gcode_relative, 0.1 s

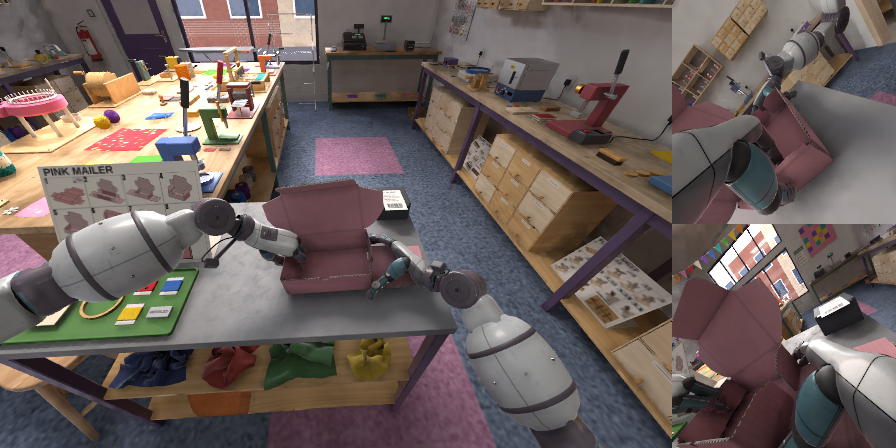R 644 -82 46, 3 91 -41, 100 -3 1, 119, tips 21 -38 137, 30 152 138, 6 153 138. L 655 125 45, 26 -15 -95, 3 99 -15, 8, tips 22 -38 153, 23 -79 154, 9 -55 85. Base. Head 0 42. Camera 197 0 604, 74 0 -67, 0 -100 0

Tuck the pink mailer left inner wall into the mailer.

T2 G91 G1 X0.0 Y0.0 Z0.0 A0.0 B0.0 C0.0 S0.0
T2 M100 (index) 0.6 2.0 -1.0
